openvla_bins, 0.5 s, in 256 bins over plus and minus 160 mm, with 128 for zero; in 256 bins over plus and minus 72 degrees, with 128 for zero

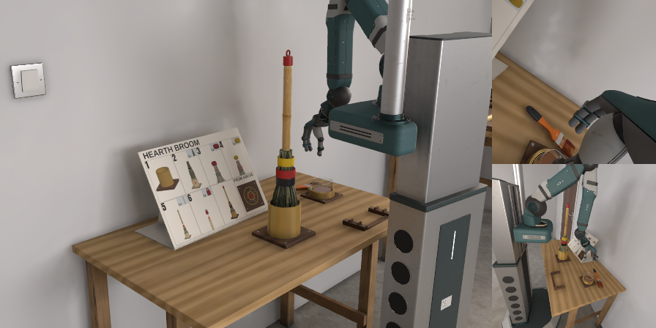R 235 -49 1926, 3 95 32, -49 -27 83, 50, tips 15 14 124, 21 80 125, 4 79 126. Base. Camera 719, 0 -95 -30

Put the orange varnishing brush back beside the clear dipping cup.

130 125 123 128 128 128 134 128 128 128 128 128 128 128 128 128 128 128 128
